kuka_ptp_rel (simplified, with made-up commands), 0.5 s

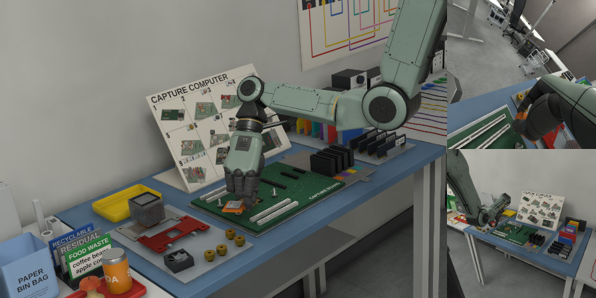R joints -14 10 85 37 -101 -103, 455 215 875, 7 4 -100, -51 86 0, 6, tips 20 38 148, 21 71 150, 8 54 76, -13 52 68. Torso joints 788. Base. Camera -511 1007 1493, 74 -56 -36, -63 -76 -11

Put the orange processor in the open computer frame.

PTP_REL {A1 8.01, A2 -2.17, A3 4.61, A4 0.57, A5 5.31, A6 11.40}
GRIP(0.0)
